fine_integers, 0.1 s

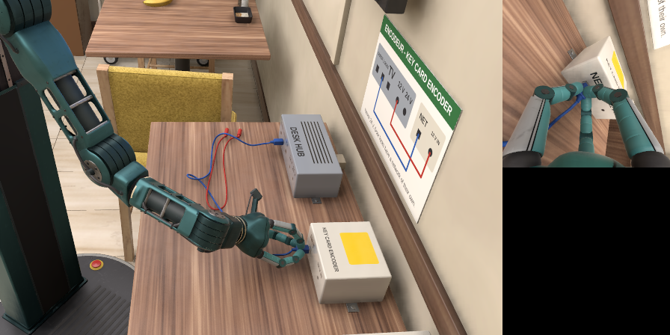R 667 138 51, 77 52 -37, 64 -60 48, 5, tips 0 -15 151, 2 1 148, -13 7 150. Base. Camera 887 -583 855, -35 70 -62, 87 49 7
66728,13789,5084,-21636,-13896,-17508,491,0,-1478,15085,249,144,14769,-1266,731,15015,0,0,0

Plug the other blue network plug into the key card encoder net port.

67048,13915,4958,-20981,-13453,-18553,341,-200,871,13636,-47,-104,14624,1184,-1719,12616,10,0,5
